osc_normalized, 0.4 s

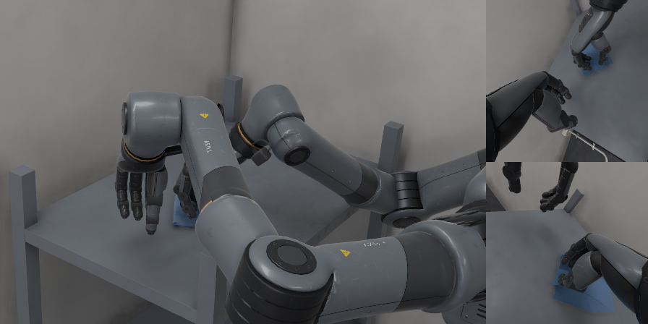R 566 100 1234, 2 1 -100, 93 37 2, 22, tips 17 28 123, 25 64 124, 6 68 124, -14 62 121. L 565 250 1286, -7 5 -100, -77 64 9, 36, tips 17 -21 124, 26 -73 124, 6 -73 125, -15 -73 121. Camera -128 1101 1912, 48 -77 -43, -83 -55 7

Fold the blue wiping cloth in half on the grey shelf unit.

[0.002, 0.001, 0.036, 0.000, 0.000, 0.000, 0.29, 0.000, -0.018, 0.003, 0.003, 0.025, 0.000, 0.000, 0.010, 0.000, -0.003, 0.040, 0.000, 0.000, 0.000, 0.000, 0.000, 0.000, 0.000, 0.25, 0.000, 0.000, 0.000, 0.000, 0.000, 0.000, 0.000, 0.000, 0.000, 0.000, 0.000, 0.000]
